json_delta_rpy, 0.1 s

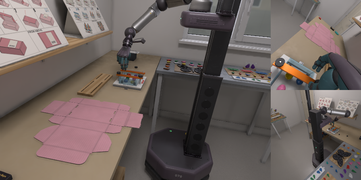R 465 107 903, 0 1 -100, 7 100 1, 34, tips 15 22 124, 24 72 125, 6 71 125, -10 40 66, -21 39 59. Base. Camera 188 1274 1294, 15 -90 -42, -98 -20 7

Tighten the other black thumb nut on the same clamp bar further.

{"arm": {"position": {"x": 9.7, "y": -0.4, "z": -4.6}, "rotation": {"roll": -0.2, "pitch": -0.1, "yaw": -3.4}, "grip": 0.35}}
